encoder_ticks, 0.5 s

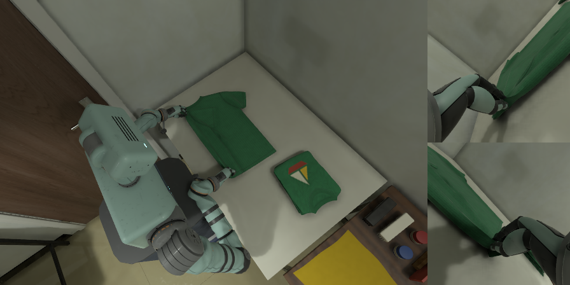R joints 26 28 -77 127 0 -114 117, 330 -41 805, 40 2 -91, 91 4 40, 0, tips 14 35 104, 18 45 106, 4 41 104. L joints -32 14 14 132 44 -41 -1, 311 364 805, 41 3 -91, -91 -4 -41, 0, tips 14 -33 105, 18 -45 106, 4 -45 105. Torso joints 245. Base. Camera 207 -332 1859, 12 40 -91, 84 -53 -12
2338,2369,1173,3490,2051,754,3376,0,14,35,104,18,45,106,4,41,104,1679,2212,2209,3547,2544,1584,2040,0,14,-33,105,18,-45,106,4,-45,105,245,0,0,2048

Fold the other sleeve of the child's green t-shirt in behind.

2338,2369,1173,3490,2052,754,3375,28,13,19,105,18,60,105,3,59,106,1680,2212,2209,3548,2544,1583,2041,28,13,-19,104,18,-60,105,4,-59,105,245,0,0,2048
